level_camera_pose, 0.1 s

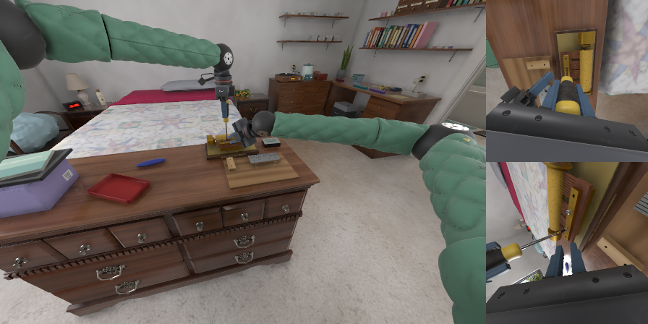R -53 347 659, -61 58 54, 44 82 -38, 14. L -79 246 710, 0 100 0, 6 0 100, 29. Base. Head -6 35. Camera 461, 0 58 81, 100 0 0
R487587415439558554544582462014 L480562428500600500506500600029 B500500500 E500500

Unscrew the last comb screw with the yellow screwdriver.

L480562427500600500508500600000
